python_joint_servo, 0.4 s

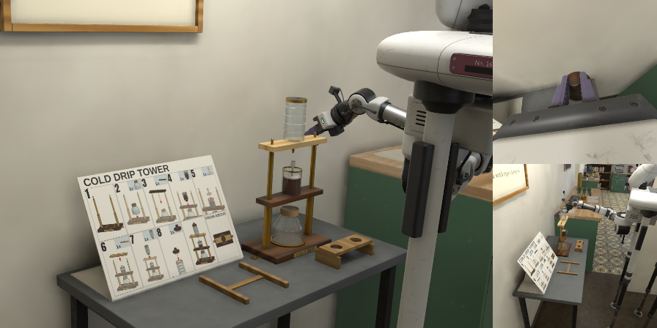R joints 72 87 -76 95 -104 51 14, 897 -199 298, 80 15 -58, 19 -98 0, 20. Torso joints 631. Base. Camera -624 1026 679, 81 -53 -24, -53 -84 5
arm.servo_j([1.263, 1.514, -1.326, 1.663, -1.819, 0.884, 0.252])
arm.gripper.move(0.020)
torso.move(0.631)
base.move(0.000, 0.000, 0.000)

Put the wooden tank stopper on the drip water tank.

arm.servo_j([1.285, 1.671, -1.211, 1.769, -1.798, 1.027, 0.472])
arm.gripper.move(0.000)
